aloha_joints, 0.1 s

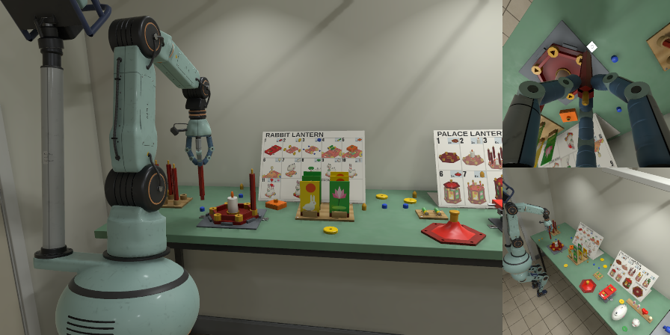R joints 4 -6 114 2 62 -23, 349 -20 1012, 0 1 -100, 95 32 0, 14, tips 0 -16 146, 13 7 146, -13 7 146. Torso joints 178. Base. Camera -892 -522 1274, 95 24 -21, 24 -97 -4
[0.068, -0.111, 1.987, 0.027, 1.083, -0.409, 0.10, 0.000, -0.016, 0.146, 0.013, 0.007, 0.146, -0.013, 0.007, 0.146, 0.178, 0.000, 0.000, 0.000]

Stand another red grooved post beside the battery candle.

[0.222, -0.120, 2.002, 0.048, 1.087, -0.667, 0.00, 0.000, -0.008, 0.143, 0.002, 0.001, 0.140, -0.001, 0.001, 0.140, 0.178, 0.000, 0.000, 0.000]
